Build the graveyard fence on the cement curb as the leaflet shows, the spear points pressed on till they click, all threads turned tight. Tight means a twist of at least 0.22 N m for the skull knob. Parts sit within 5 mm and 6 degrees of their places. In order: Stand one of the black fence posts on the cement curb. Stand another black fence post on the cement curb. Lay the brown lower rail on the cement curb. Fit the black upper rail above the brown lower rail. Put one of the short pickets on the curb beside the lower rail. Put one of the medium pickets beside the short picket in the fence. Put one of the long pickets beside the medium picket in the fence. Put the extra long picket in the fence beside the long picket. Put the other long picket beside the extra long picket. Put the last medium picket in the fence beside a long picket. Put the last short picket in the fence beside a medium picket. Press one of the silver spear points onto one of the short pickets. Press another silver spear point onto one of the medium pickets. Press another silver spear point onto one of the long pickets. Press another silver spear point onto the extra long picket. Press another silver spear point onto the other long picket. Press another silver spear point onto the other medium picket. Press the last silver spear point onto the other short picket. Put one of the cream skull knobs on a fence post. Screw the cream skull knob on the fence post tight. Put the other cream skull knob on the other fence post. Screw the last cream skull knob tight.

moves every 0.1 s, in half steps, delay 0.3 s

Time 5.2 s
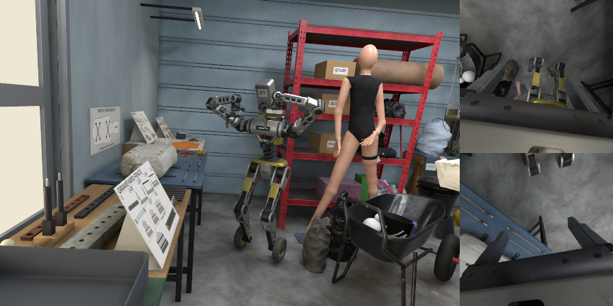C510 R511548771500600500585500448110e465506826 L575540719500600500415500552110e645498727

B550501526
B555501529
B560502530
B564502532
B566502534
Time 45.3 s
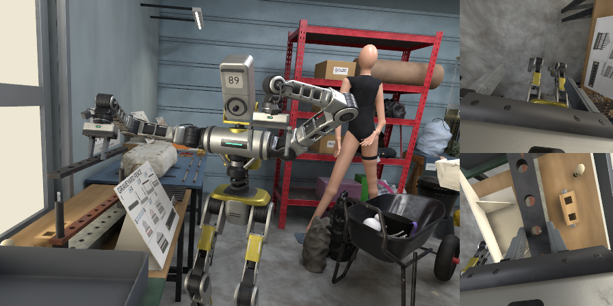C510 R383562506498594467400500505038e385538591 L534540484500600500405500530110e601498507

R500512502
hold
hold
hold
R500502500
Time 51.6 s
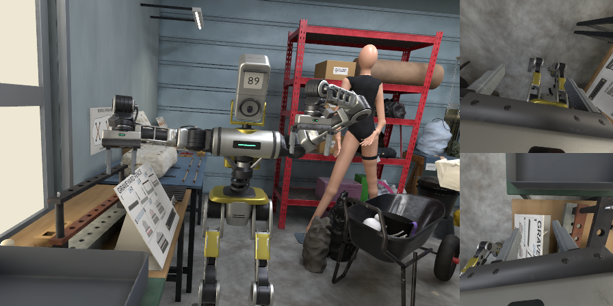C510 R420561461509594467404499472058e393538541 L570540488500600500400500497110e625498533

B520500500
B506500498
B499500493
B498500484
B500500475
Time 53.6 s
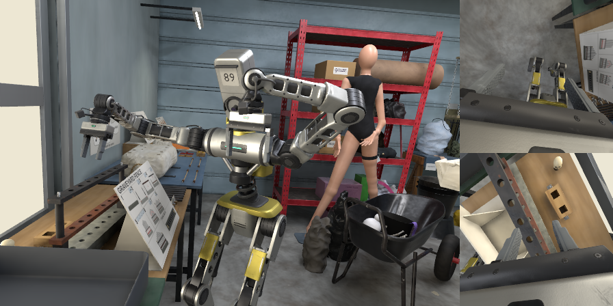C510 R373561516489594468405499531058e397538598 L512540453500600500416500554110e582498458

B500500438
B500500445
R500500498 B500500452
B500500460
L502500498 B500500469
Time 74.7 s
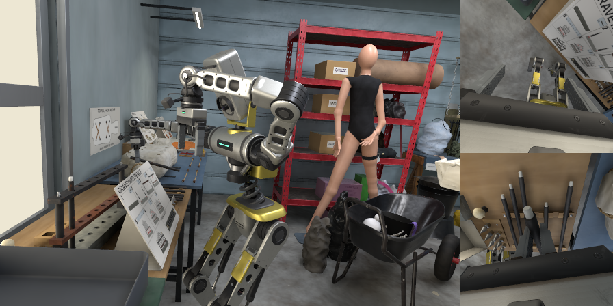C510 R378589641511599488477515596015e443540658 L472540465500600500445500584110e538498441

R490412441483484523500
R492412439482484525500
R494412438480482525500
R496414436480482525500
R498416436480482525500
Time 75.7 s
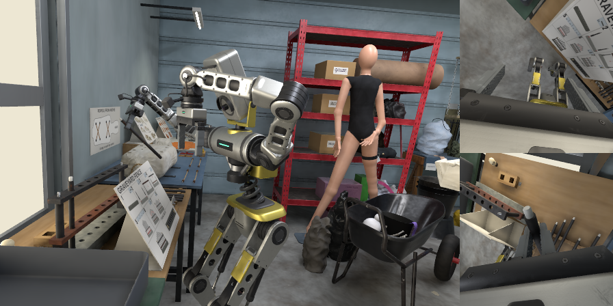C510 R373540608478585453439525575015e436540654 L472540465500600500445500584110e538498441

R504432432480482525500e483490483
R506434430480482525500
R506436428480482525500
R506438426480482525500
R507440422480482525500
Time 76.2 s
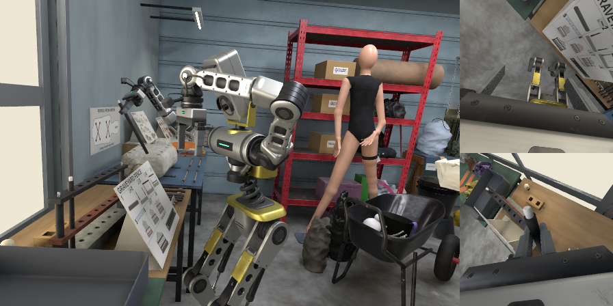C510 R374520589469569435422521559015e430539648 L472540465500600500445500584110e538498441

R505444416480482525500
R505446410482484525500
R504450404483484523500
R500456402487488517500
R492462401491492511500
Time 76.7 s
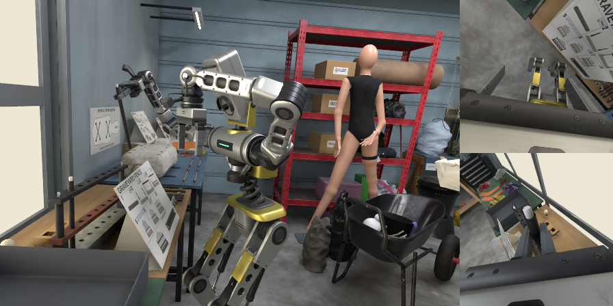C510 R376503568468548418409510541015e423537640 L472540465500600500445500584110e538498441

R488468401
R486474399
R488478399498500500500
R488482399
R488486399
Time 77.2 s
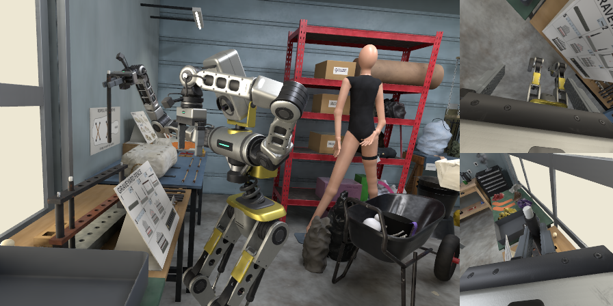C510 R376492541471535411405500531015e413533623 L472540465500600500445500584110e538498441

R490492397
R492496397
R494504397
R500514398
R504524400
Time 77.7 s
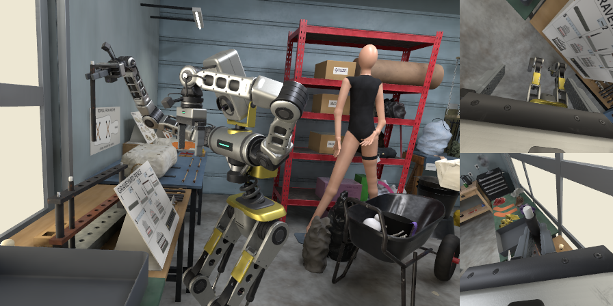C510 R373487512471535411405501531015e408525601 L472540465500600500445500584110e538498441

R512540409
R517554419
R526564441
R528572464e491534510
R525568483e491534521
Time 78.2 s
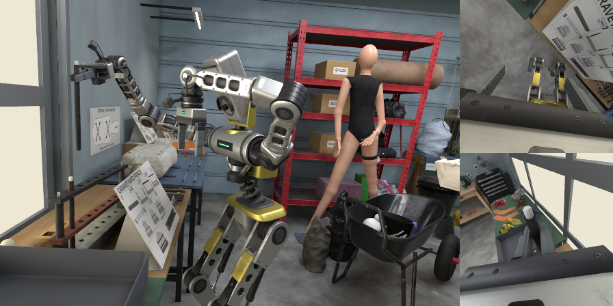C510 R374493485471535411405500531015e409523582 L472540465500600500445500584110e538498441

R520560495
R512550499
R504540500
R500522500
hold
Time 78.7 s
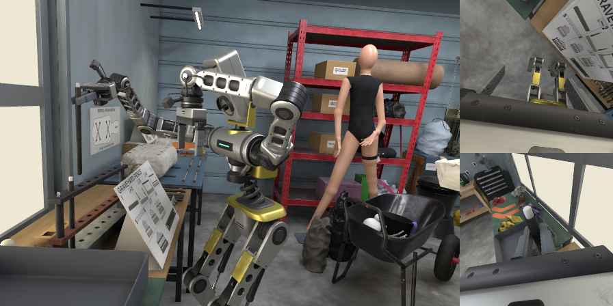C510 R380510475471534411405501531015e407532583 L472540465500600500445500584110e538498441

R500500502
hold
hold
R500502500500502500500
R502506498
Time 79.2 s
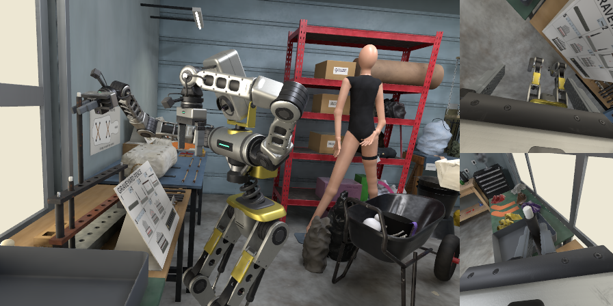C510 R381516475471534411405501531015e406535585 L472540465500600500445500584110e538498441

R500510498500502502500
R500510500
R500508500500500500500
R500508500
R500510500
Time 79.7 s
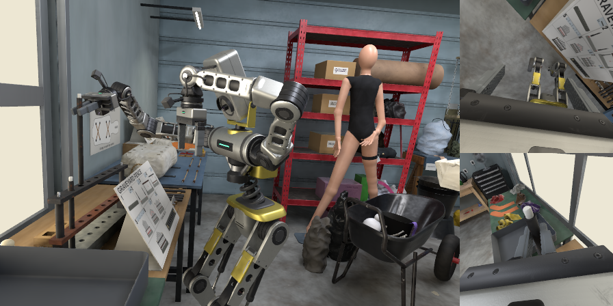C510 R381517475470534411405500532015e406536585 L472540465500600500445500584110e538498441

R500510500
hold
hold
hold
R500520500
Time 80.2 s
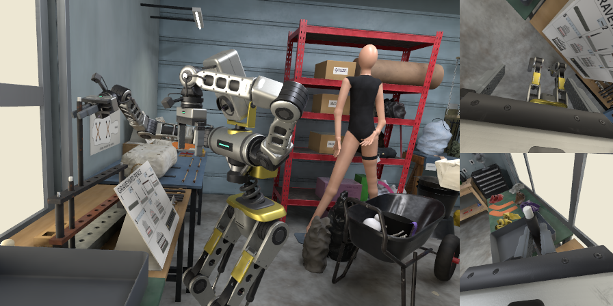C510 R381520475470534411405500532015e406538586 L472540465500600500445500584110e538498441

R500544500
R500564500
R500572500
R502576500
R500578500
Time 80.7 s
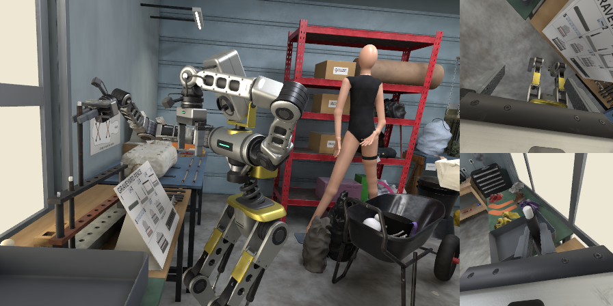C510 R381525475470534411405500532015e406540587 L472540465500600500445500584110e538498441

R500580500
R500580500
R500578500
R500576500
R502568500
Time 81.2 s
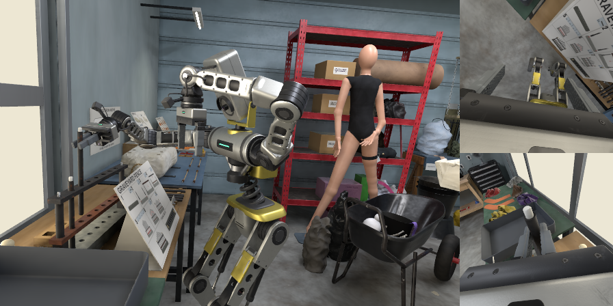C510 R381546475469534411405500532015e406552591 L472540465500600500445500584110e538498441

R502558500e506522506
R500546500
R500536500
R500530500
R500524500
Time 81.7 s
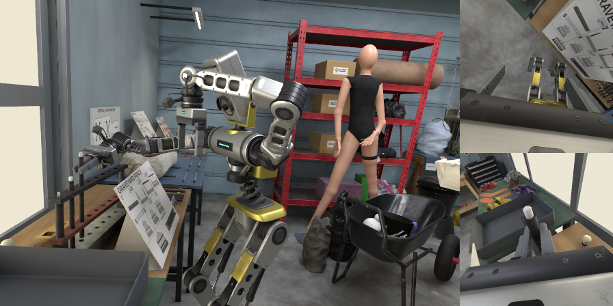C510 R381564475470534411405500532015e408562594 L472540465500600500445500584110e538498441

R500514500
hold
hold
hold
hold
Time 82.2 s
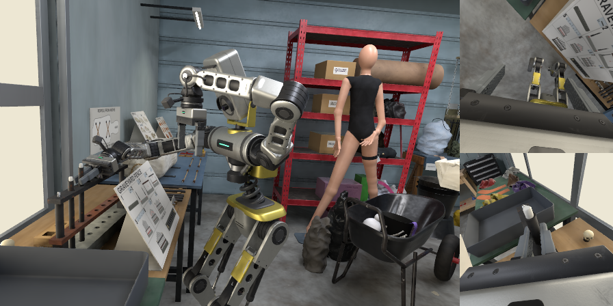C510 R381573475470534411405500532015e409565594 L472540465500600500445500584110e538498441

R500500500500500500512
hold
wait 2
R504488506
R507468520
R512454537
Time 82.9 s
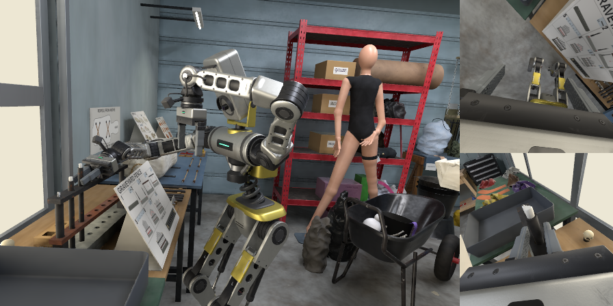C510 R381573475470534411405500532027e409565594 L472540465500600500445500584110e538498441

R517448549
R515458543
R507480520
hold
hold
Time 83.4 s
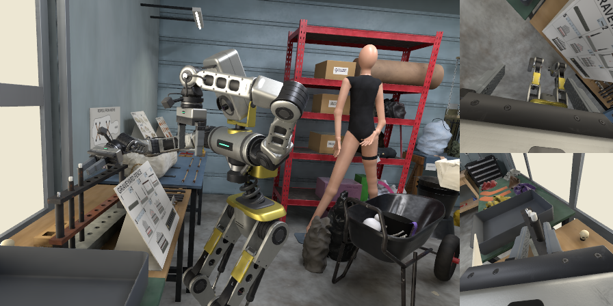C510 R384564482469534411405500532027e408562601 L472540465500600500445500584110e538498441

hold
R500496500e498488500 L500496500
R500486500e498480502 L500486500e500486500
R500470500e500470502 L500470500e500470500
R502458500e500460500 L500456500e500460500
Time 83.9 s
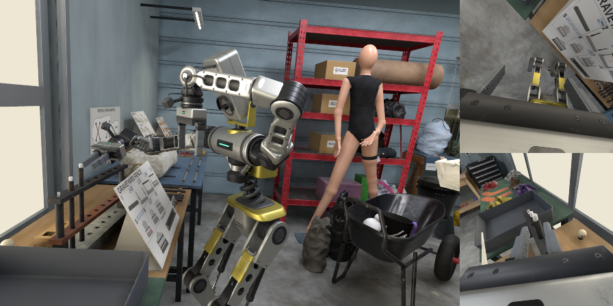C510 R385561485470534411405500532027e408560603 L472540465500600500445500584110e538498441

R500448500e498454498 L500448500e500456502
R500452500e500456500 L500454500e500458502
R500458500e500460500 L500458500e500460500
R500462500e500462500 L500462500e500460500
R500462500e500460500 L500460500e500460500
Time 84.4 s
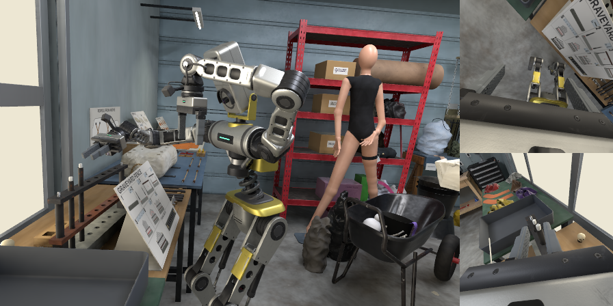C510 R385552485470534411405500532027e408551603 L472531465500600500445500584110e538489441

R500462500e500460500 L500460500e500460500
R500460500e500460500 L500460500e500460500
R500462500e500462500 L500464500e500460500
R500470500e502466502 L500472500e500464498
Re502480502 L500486500e500478496
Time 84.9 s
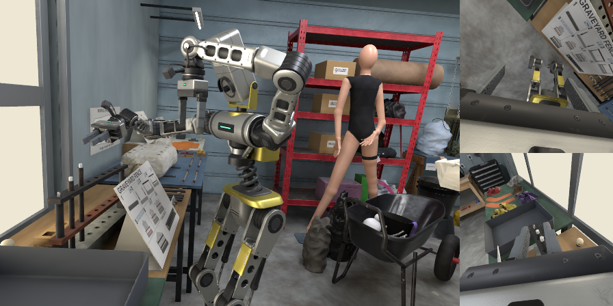C510 R385541485470534411405500532027e408540603 L472519465500600500445500584110e538478442

hold
hold
hold
hold
R495504524504504494500
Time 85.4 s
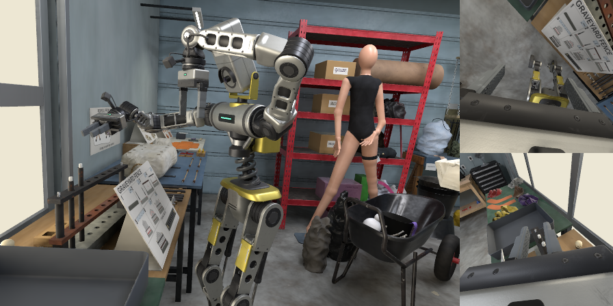C510 R385535485470534411405500532027e408533604 L472513465500600500445500584110e538471441

R489512549511510487500
R486518569513512483500
R485524579513512481500
R485530589515514479500
R482534597517516477500
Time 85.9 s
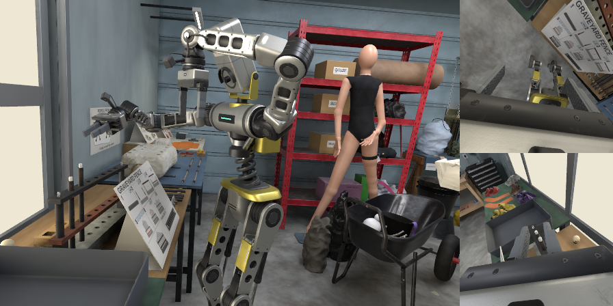C510 R383536490468539414407503536027e408532607 L472513465500600500445500584110e538471441

R482534601518518475500
R484536601520518475500
R486538599520516475500
R488538597520516475500
R488538597520518475500
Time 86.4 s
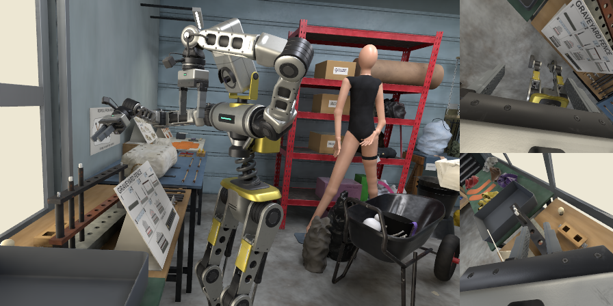C510 R379544515466558425415515550027e413528625 L472513465500600500445500584110e538471441

R488538595518518473500
R488538591518518473500
R490540592520518475500
R492542592520516475500
R493542590520516475500
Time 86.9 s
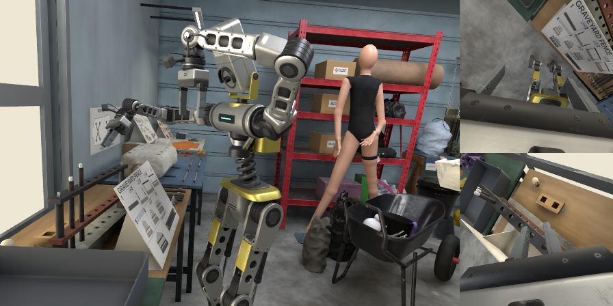C510 R375555543472577443430524567027e421524638 L472513465500600500445500584110e538471441

R495544588520518475500
R497546588520518475500
R499548588520518475500
R499550588520518475500
R501552586520518475500
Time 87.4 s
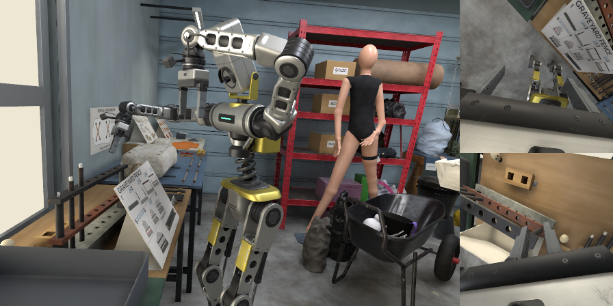C510 R373566568484591462448525582027e426522645 L472513465500600500445500584110e538471441

R503556586520518475500
R505562584518518475500
R507566583518516475500
R511572577520516475500
R514576571519516477500e485512485
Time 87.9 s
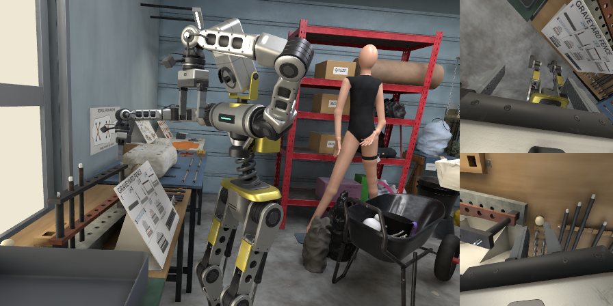C510 R373580592502598480469519593027e428522647 L472513465500600500445500584110e538471441

R518584561517516479500e485514483
R521584551515516481500e487526481
R528586538513512481500
R529582524511510485500
R525572512509506490500
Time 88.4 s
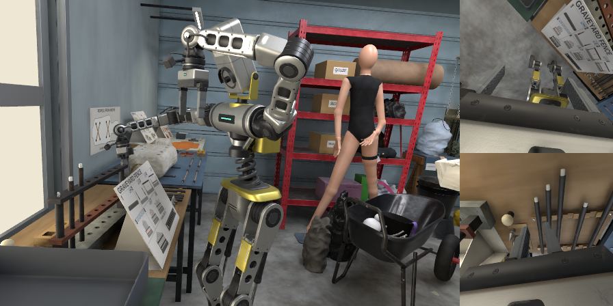C510 R376601612523597495487508599027e426526644 L472513465500600500445500584110e538471441

R522558505
R514534501502502500500
R504510500
R500500500500500500500
hold
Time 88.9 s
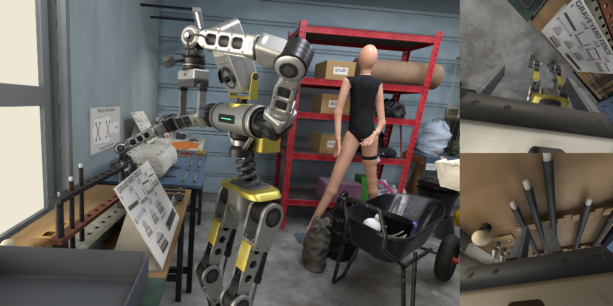C510 R383622619534594501496500600027e423534638 L472513465500600500445500584110e538471441

R500502498
R506520498
R512540501
R514544501500498500500
R512538501
R512530501
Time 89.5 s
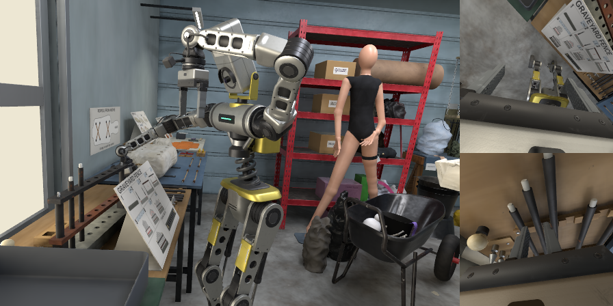C510 R384625618534594501496500600027e423536638 L472513465500600500445500584110e538471441

R510524501
hold
R500504500
R500500500
hold
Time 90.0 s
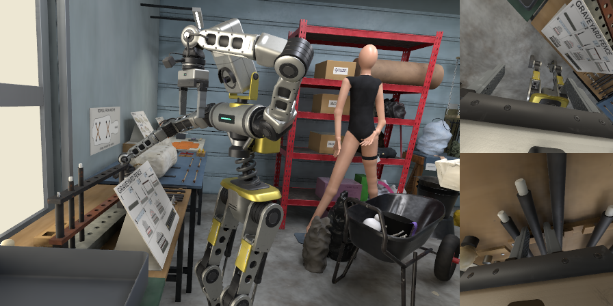C510 R387634619534594502495500600027e423540636 L472513465500600500445500584110e538471441

R500500502500500500473
hold
hold
hold
R500496498
R500476498
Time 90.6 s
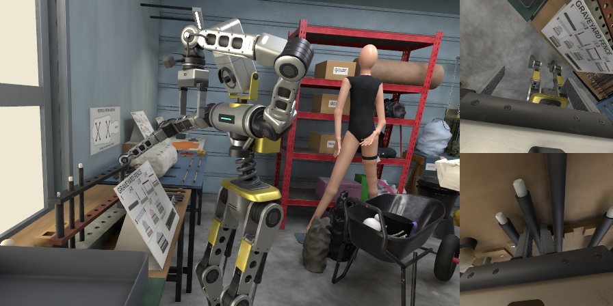C510 R387635619534594501496500600015e423540636 L472513465500600500445500584110e538471441

R502452500
R508434498496498504500
R516422495494494508500
R521412489491492510500
R523406481489492511500
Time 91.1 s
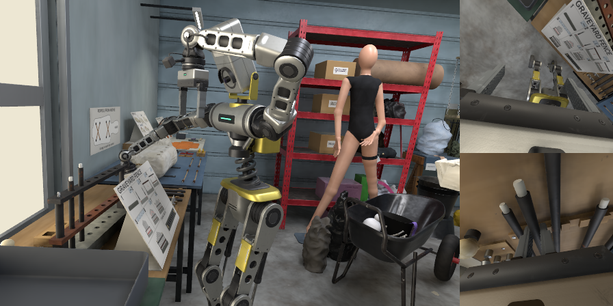C510 R388628619534594501495500600015e424537639 L472513465500600500445500584110e538471441

R520404473489492511500
R516404467489490513500
R513406459489488513500
R511408453487488513500
R509412448487488515500
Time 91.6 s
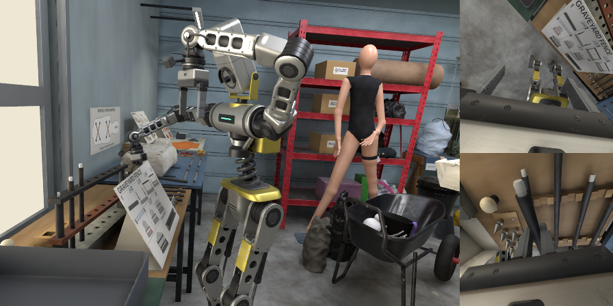C510 R393603614522597495487508599015e434521652 L472513465500600500445500584110e538471441

R507414444487488515500
R506414440487488515500
R506416436487488517500
R504418434485488517500
R502420432485488517500
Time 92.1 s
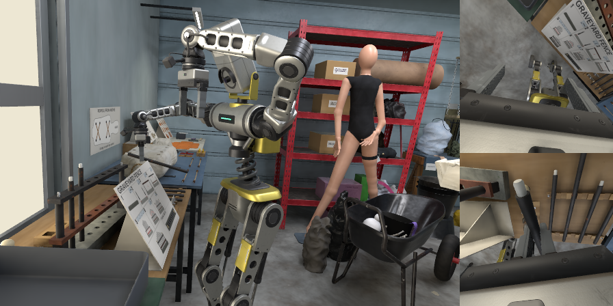C510 R396578600509599486474516595015e442512657 L472513465500600500445500584110e538471441

R500422428485486517500
R500424426485484519500
R501426424485486521500
R501426422485486521500
R499428420483484521500
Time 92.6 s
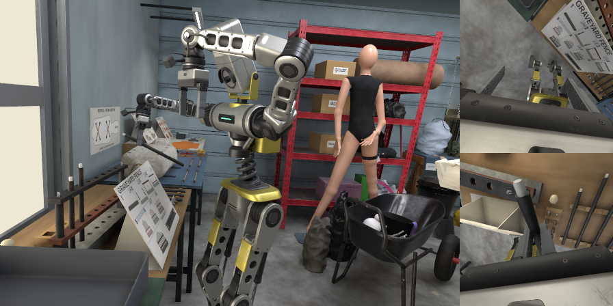C510 R397556581494596472459523588015e440513656 L472513465500600500445500584110e538471441

R499430418483484521500e450510459
R499430416483484521500e449504451 Le500496500
R499432414483484521500e447500447
R497436412483484523500e451502443
R495436412480484525500
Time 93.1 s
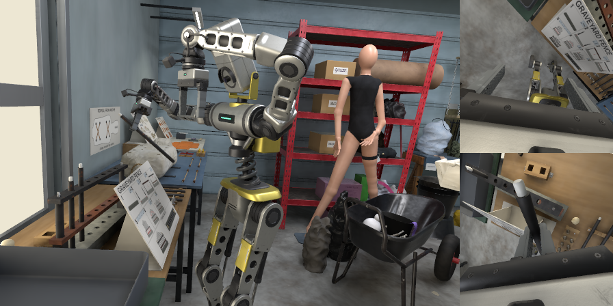C510 R397535559481588456442526577015e428517647 L472513465500600500445500584110e538471441

R493438409480482525500
R494442407480482525500
R492448407480482525500
R490452407480482525500
R486458407480484525500
